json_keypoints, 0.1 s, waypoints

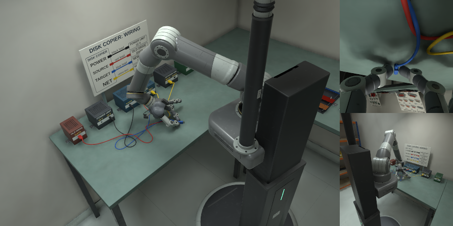R 432 158 23, -37 -56 -74, 81 -58 4, 10, tips 0 -19 176, 30 124 157, 0 15 178, -30 124 157. Base. Camera -544 704 1082, 66 -35 -67, -53 -84 -9
{"arm": {"points": [475.5, 225.5, 112.6, 419.2, 167.3, 22.8, 443.8, 149.6, 24.0], "thumb": [0.0, -18.7, 175.6], "index": [30.3, 124.4, 157.0], "middle": [0.0, 15.0, 178.0], "ring": [-30.3, 124.4, 157.2]}, "base": [0.0, 0.0, 0.000]}

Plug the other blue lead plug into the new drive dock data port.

{"arm": {"points": [475.3, 224.9, 112.3, 424.2, 164.0, 21.8, 440.4, 152.4, 22.8], "thumb": [0.0, -15.6, 175.6], "middle": [0.0, 10.0, 178.0], "ring": [-30.3, 123.3, 158.4]}, "base": [0.2, 0.0, 0.001]}
